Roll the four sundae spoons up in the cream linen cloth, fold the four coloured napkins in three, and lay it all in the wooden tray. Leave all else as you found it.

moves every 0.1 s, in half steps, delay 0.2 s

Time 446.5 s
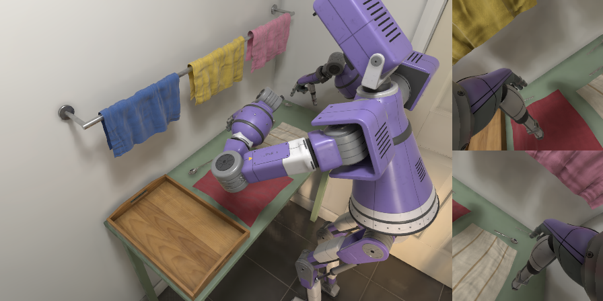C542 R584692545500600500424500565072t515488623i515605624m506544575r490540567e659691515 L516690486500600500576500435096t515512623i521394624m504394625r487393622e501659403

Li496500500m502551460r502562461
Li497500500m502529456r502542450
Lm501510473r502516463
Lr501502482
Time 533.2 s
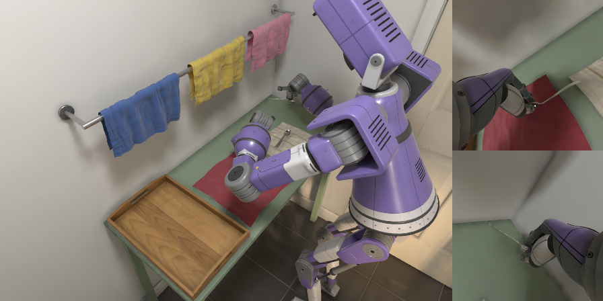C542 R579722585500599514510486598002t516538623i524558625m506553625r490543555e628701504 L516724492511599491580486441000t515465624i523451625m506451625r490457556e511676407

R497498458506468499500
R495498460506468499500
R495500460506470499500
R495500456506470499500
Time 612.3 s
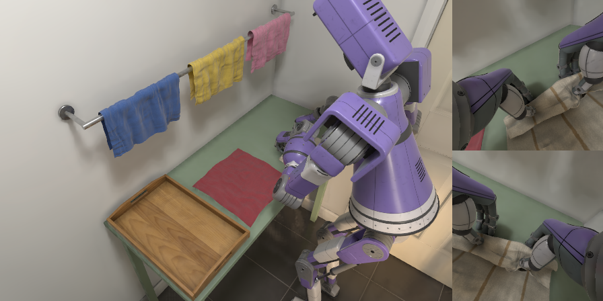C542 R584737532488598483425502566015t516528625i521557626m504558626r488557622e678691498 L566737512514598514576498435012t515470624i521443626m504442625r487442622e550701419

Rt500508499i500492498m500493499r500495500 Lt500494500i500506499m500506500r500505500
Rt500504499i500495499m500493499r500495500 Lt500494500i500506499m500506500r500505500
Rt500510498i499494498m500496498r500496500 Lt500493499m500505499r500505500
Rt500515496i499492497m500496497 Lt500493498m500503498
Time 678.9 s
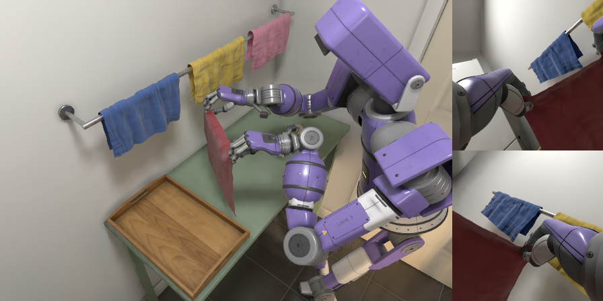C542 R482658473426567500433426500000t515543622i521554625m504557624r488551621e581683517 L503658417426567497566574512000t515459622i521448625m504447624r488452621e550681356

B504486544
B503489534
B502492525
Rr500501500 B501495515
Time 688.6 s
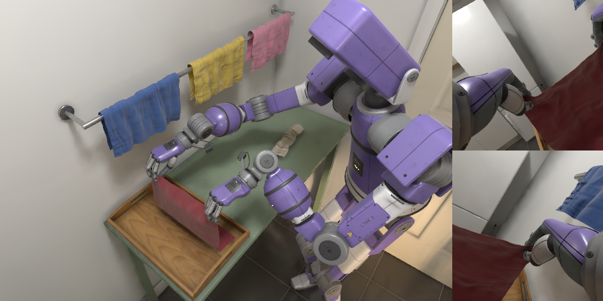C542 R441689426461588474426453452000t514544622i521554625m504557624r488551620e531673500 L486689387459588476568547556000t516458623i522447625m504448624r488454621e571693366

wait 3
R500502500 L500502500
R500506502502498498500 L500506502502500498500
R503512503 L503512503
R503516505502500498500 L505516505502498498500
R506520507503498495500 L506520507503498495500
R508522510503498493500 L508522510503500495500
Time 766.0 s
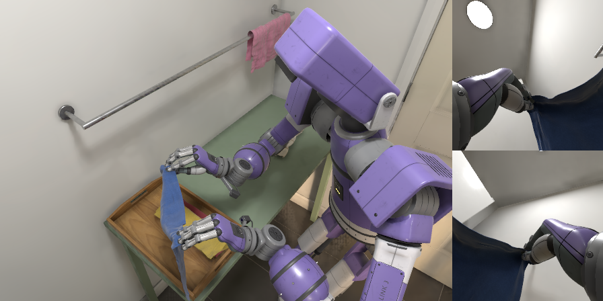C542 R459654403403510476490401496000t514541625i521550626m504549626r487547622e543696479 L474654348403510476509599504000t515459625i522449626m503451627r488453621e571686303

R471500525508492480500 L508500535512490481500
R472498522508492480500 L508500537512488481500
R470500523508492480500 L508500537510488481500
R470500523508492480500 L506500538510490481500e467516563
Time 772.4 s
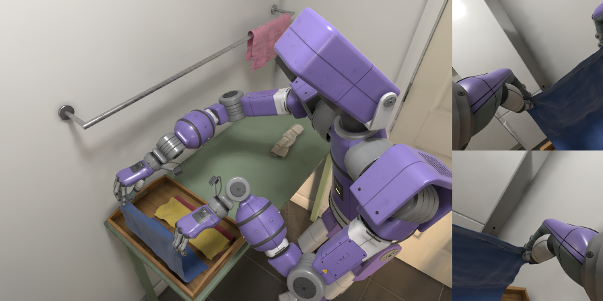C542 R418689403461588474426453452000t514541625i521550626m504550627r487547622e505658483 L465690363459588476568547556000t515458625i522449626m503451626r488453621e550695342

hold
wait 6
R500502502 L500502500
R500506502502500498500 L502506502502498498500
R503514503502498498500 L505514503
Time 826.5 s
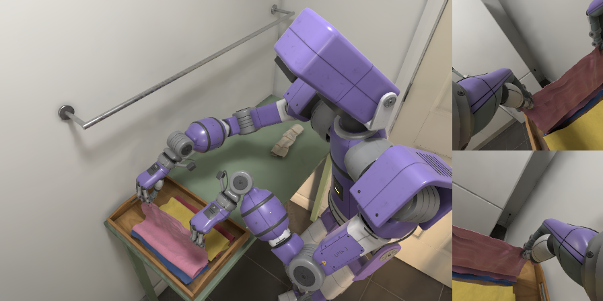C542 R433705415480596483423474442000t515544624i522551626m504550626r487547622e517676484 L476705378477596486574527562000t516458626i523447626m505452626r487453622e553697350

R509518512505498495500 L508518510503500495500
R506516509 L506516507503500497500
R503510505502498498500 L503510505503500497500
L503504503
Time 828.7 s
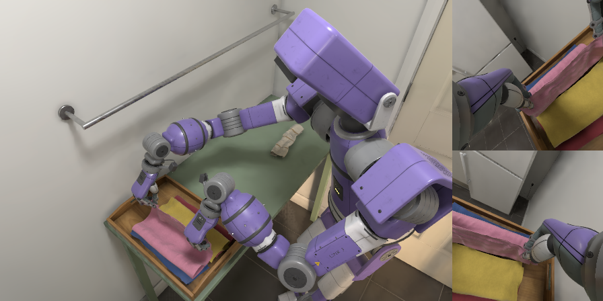C542 R435711417518598511424521439000t515544624i522552626m504550627r487547622e503667470 L478711381515598516574479563000t515458626i523447626m505452627r487453622e544691347

hold
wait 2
R497500497 L497502497
R494502493498500500500 L494504493498500500500
R490506490498498502500 L490506490
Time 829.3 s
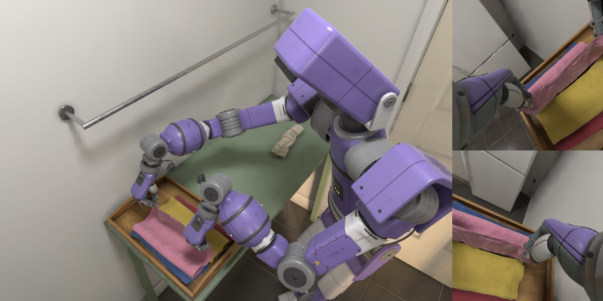C542 R435711417520597513424524439000t515544624i522552626m504550627r487547622e502666469 L478710381517597518574476563000t515458626i523447626m505452627r487453622e543691348

R489508486498498502500 L487506486498500502500
R488510482498500502500 L486508483497500505500
R486512483497500503500 L486510483
R486512485497498503500 L488512484497500503500
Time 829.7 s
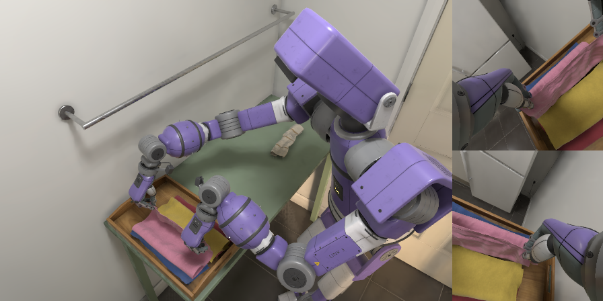C542 R433712415519597513425523438000t515544624i522552626m504550627r487547622e502666467 L476712379516597517574477563000t515458626i523447626m505452627r487453622e543690347

R488512484 L486514485
R489514486498498502500 L489514486498498500500
R489514486 L489514486498498502500
R487516486497500503500 L489516486497500503500
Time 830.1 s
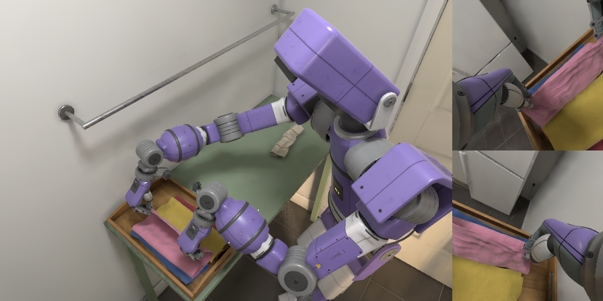C542 R430714412518598511425521437000t515544624i522552626m504550627r487547622e501667463 L473714375514598515574480564000t515458626i523447626m505452627r487453622e543690345

R489516488497498505500 L489518488
R492514492 L492514492
R495508495 L495508495498500502500
R497502497
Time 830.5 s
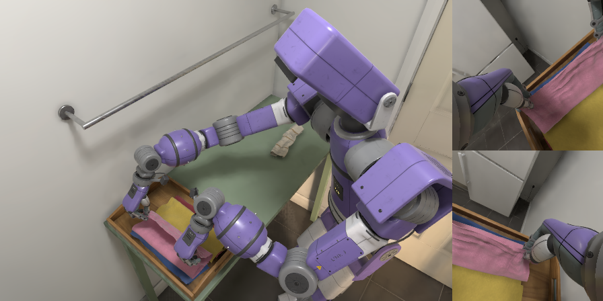C542 R427718409516598509425518436000t515544624i522552626m504550627r487547622e500667459 L471718372513598513574482564000t515458626i523447626m505452626r487453622e544690344

L500502498
hold
hold
hold
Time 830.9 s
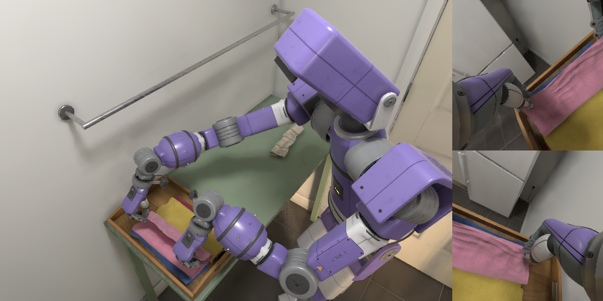C542 R427719408515598509425517436000t515544624i522552626m504550627r487547622e500667458 L470719371512599512575483564000t515458626i523447626m505452626r487453622e544691343

R497504497498500500500 L498502498498500502500
R495508495495500503500 L497508495497500505500
R494514491493500508500 L494514491493500506500
R492516490492500510500 L492516492492500508500
R492518490490498510500 L492518492490500510500e506502489
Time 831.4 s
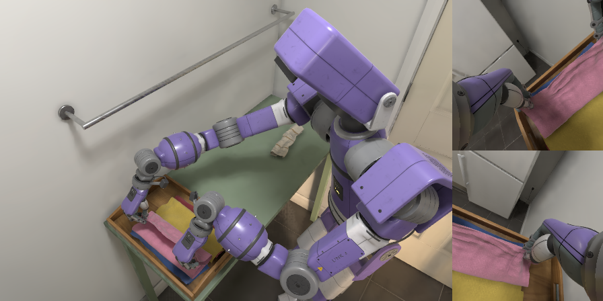C542 R426720407513599507425514436000t515544624i522552626m504550627r487547622e500668457 L469720370510599510575486565000t515458626i523447626m505452626r487453622e544691343

R494520493490498510500 L494520493490500510500
R497520495490500510500 L494520493490500510500
R497520495490500510500 L497520495492500510500
R497516497492500510500 L499516496494500510500
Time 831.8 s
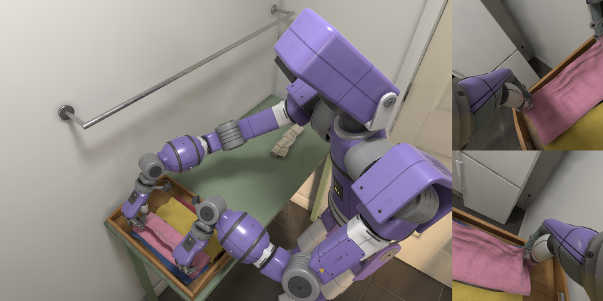C542 R424724405506600500425504434000t515544624i522551626m504550626r487547622e502671458 L467724368503600503576496565000t515458626i523447626m505452626r487453622e546691341

R498512498495500507500 L500512498495500507500
hold
R500502500
hold
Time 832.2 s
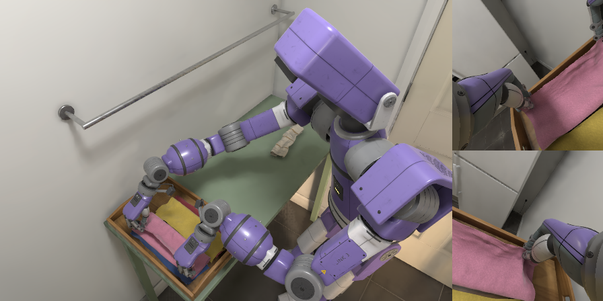C542 R423727404499600496425497434000t514544624i522551626m504550626r487547622e505674459 L467727367497600499576503565000t515458626i523448626m505452626r487453622e548693341

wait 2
R497500497t502511496i498491497m500495497r500502500 L495500497t501483494i498510496m499503497r500498500
R494500491t501500499i499501499m500504499r500508501 L492500492t500496498i498498500m499494499r500492500
R494502489t501487500i499512501m500512500r500519502 L492502490t500511499i499489500m500484500r499482500
R492502492t501483500i499515500m501515499r499521501 L494502489t500515499i499487500m501486500r500486500
R492500493t501484500i499515499m501513499r500513500 L494500493t500517499i499485500m500486500r501492499
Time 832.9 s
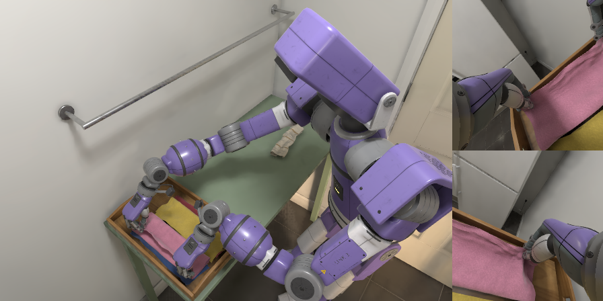C542 R423727403499600495425497434000t514543624i522552626m503551626r487550622e504674458 L466727367497600499576503565000t515457626i522447626m504450626r487451622e548693340

R494496491t500492501i500507499r501504498 L492496493t500509500i500494499m500493500r501494500
R494494493i500502499m500503500 L494494493m500497500
R495490495i500499500 L495490495i500501499
R497486497t500501500 L497484497
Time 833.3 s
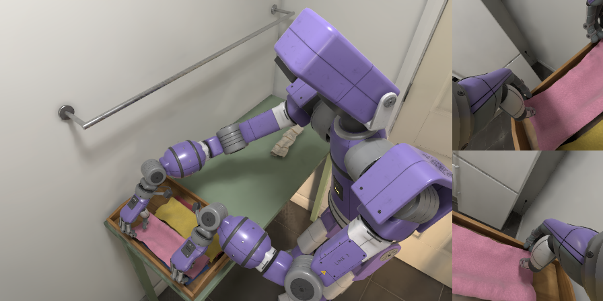C542 R421727401500600495425497434026t515526624i521568625m504567625r487568622e503673456 L464727365497600499576503565026t515473624i521432626m504433626r488436621e547692340

R497480497 L497480497
R498476498 L500478498
R500472500 L500474500
R503472503 L501470504
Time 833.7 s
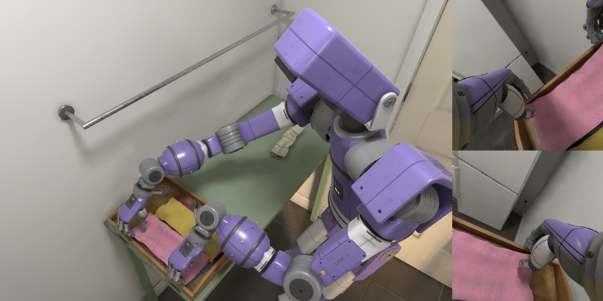C542 R420724400500600496425497434026t515526625i521567625m504568625r488568621e502672455 L464724364497600499576503565027t515474625i521433625m504433626r488433622e546691339

R503470505498500500500 L503468505498500500500
R506472507495500505500 L506472507495500505500
R509476512492500510500 L510476510492500510500
R522472526488500513500 L524472525488500513500
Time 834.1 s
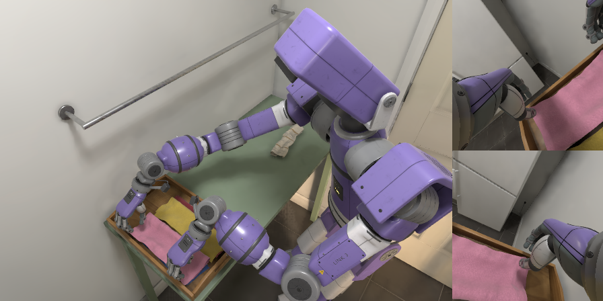C542 R421718401499600495425496434026t515526625i521567625m504568625r488568621e502671457 L464718364496600498576504565027t515474625i521433625m504433626r488433622e545690339

R536466543486500513500 L536466543486498513500e503504512
R542470550486500513500 L542470550486498513500
R538478543488500513500 L536478543488500513500
R524490524 L522490526
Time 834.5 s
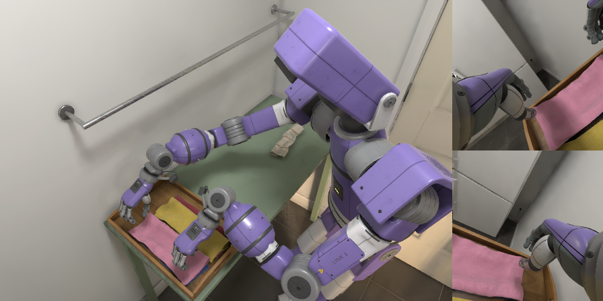C542 R425712406490599488425484435026t515526625i521567625m504568625r488568621e508674470 L468712369488599491574515565027t515474625i521433625m504433626r488433622e545691341

Re506496517
hold
L500502498500500500500
L500500500
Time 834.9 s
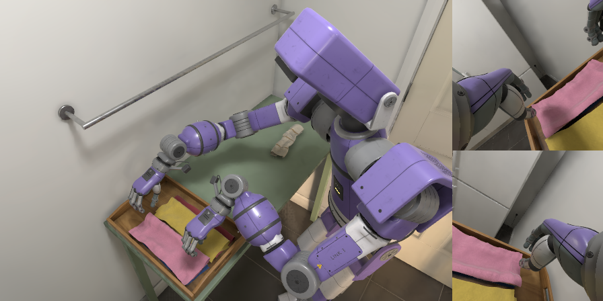C542 R430708412484597483427477436026t515526625i521567625m504568625r488568621e514676480 L473708375482597486573523564027t515474625i521433625m504433626r488433622e546692343

R502500498t500498500i500502500m500502500r500502500 Lt500502499i500498500m500498499r500497500
R508500490500502498500t500492500i500508500m500508500r500508500 L499500494502502500500t500507499i500492500m500492499r500492500
R516502480t500488500i500512500m500511500r500511500 L497500484502504500500t500513500i500487500m500487500r500488500
R529502465501504496500i500509500m500509500 L494502475506506499500i500489500m500489500r500489500
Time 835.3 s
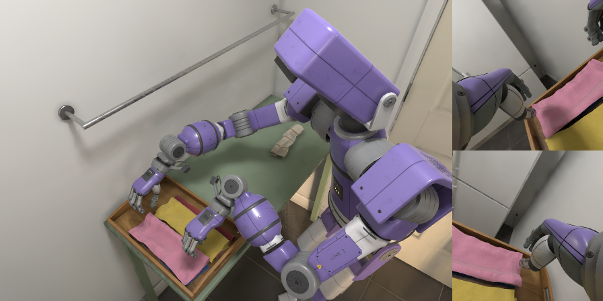C542 R430708411485597483427477436027t515526625i521568625m504568625r488568621e514675480 L473709375482597486573523564027t515474625i521432625m504432625r488432622e546692343

R539502455501506494500 L491502469508508498500
R544502447500508492500 L492502465508508498500m500498500
R544502447502508491500 L492500465508508498500t500501500
R544500449503506493500 L490500465508508498500
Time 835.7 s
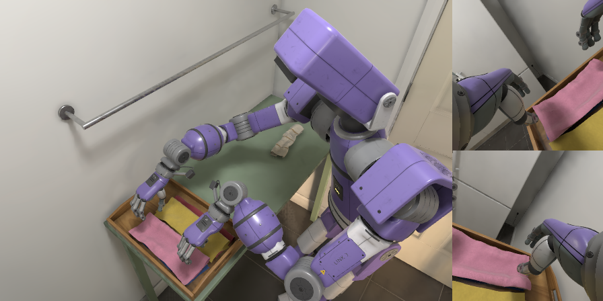C542 R436709404487598483424479438049t515515625i521579625m504579625r488579621e515678477 L472709370482598490576520562052t515487625i521419625m504419625r488419622e548693338

R542502450501506494500 L491502467508508498500
R534502460501506494500 L494502473506508499500
R523502473 L496500480504506499500
R511500485 L498500490
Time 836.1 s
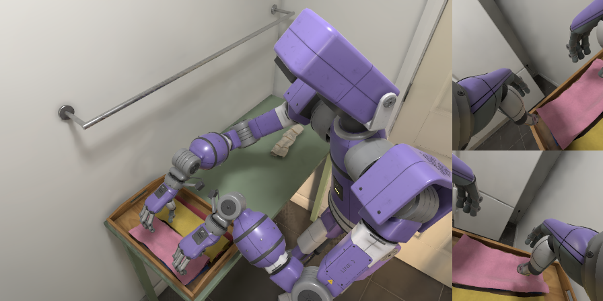C542 R446709393492598485420484442050t515514625i521579625m504579625r488579621e515682472 L470709363483599497580516558054t515488625i521419625m504419625r488418622e551693331

R505500495500500498500
hold
hold
hold
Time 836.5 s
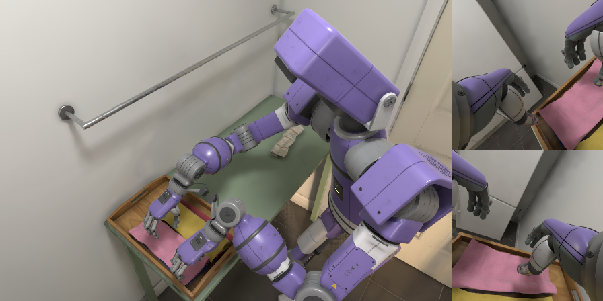C542 R449709389493599485418486444050t515514625i521579625m504579625r488579621e515683469 L469709361484599499582514556054t515488625i521419625m504419625r488418622e552692329

B499499496
B496498488
B494497479
B491495471
R500500502 B489494463
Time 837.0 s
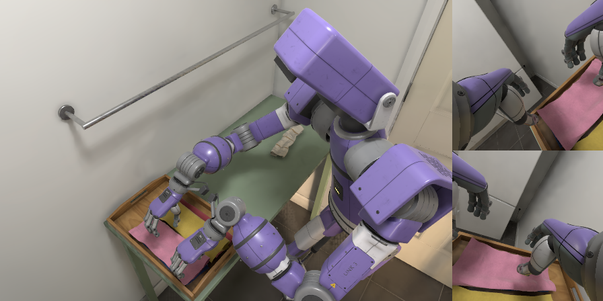C542 R449709392493599485418486445050t515514625i521579625m504579625r488579621e517683470 L469709363484599499582514555054t515488625i521419625m504419625r488418622e551692330

B487493455
B485492448
B483491442
B481490436
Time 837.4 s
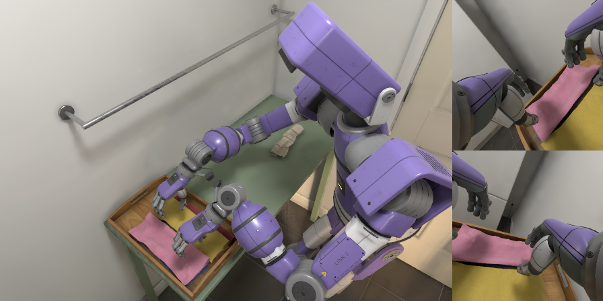C542 R453709411492599486412486454050t515514625i521579625m504579625r488579621e528683482 L470709380484599501588514546054t515488625i521419625m504419625r488418622e547692338

B480490432
L500500500502500500500 B478489427
B477489422
B476488419
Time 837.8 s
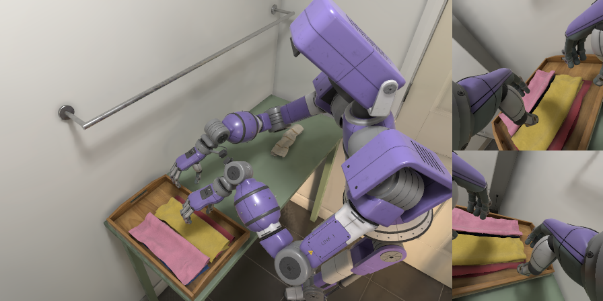C542 R464709443489599487405486472050t515514625i521579625m504579625r488579621e551683498 L475709409484599504595514528054t515488625i521419625m504419625r488418622e543692353

B475488418
B475488418
B476488418
B476488417
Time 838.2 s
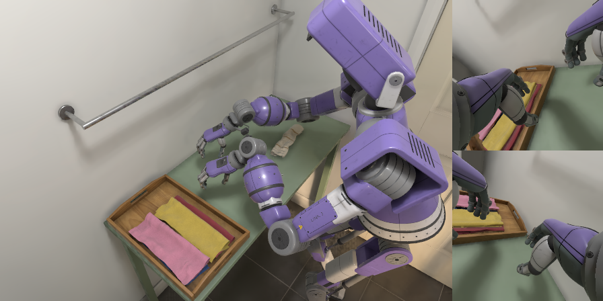C542 R486709479487599490401486495050t515514625i521579625m504579625r488579621e585683511 L489709444486599508599514505054t515488625i521419625m504419625r488418622e542692373

B476489421
B477489423
B478489427
B479489430
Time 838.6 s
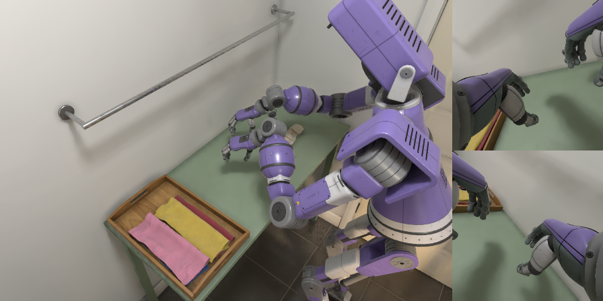C542 R517709509485599494403486520050t515514625i521579625m504579625r488579621e621683517 L511709475488599511597514480054t515488625i521419625m504419625r488418622e545692393

B481490436
B484492443
B485493448
B487493456
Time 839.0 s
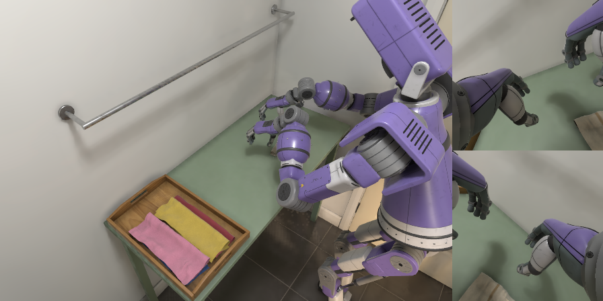C542 R550709528483599497409486539050t515514625i521579625m504579625r488579621e652683514 L536709496491599513591514461054t515488625i521419625m504419625r488418622e552692409

B489494463
B492495471
B494497479
B496498487
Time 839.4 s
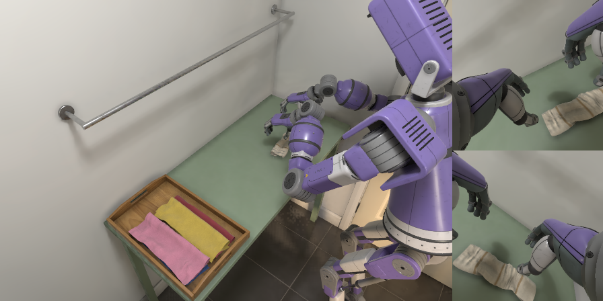C542 R572709537483599500416486552050t515514625i521579625m504579625r488579621e672683509 L554709507493599515584514448054t515488625i521419625m504419625r488418622e559692419

hold
hold
hold
hold
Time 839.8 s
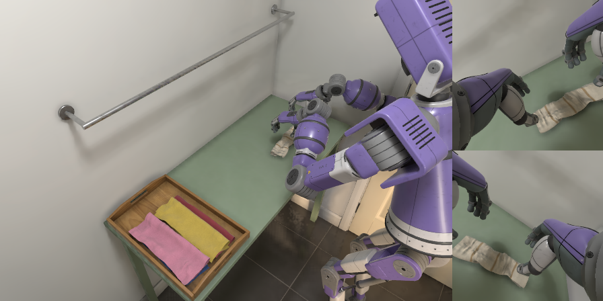C542 R580709539483599500418486555050t515514625i521579625m504579625r488579621e678683506 L561709509494599515582514445054t515488625i521419625m504419625r488418622e561692421

hold
R500502500 L500502500
R498504500 L500504500
R498510500500500498500 L500510498
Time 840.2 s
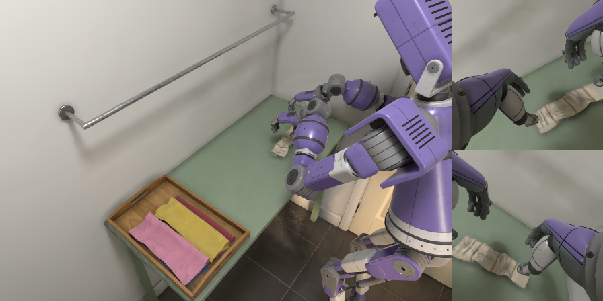C542 R579709539484599500418486555050t515514625i521579625m504579625r488579621e678683506 L560709509494599515582514445054t515488625i521419625m504419625r488418622e561692421

R498514498 L500514498500500498500
R498518498498500498500 L498518498497500497500
R496524499497498497500 L497522497
R494528501 L497528497497498497500
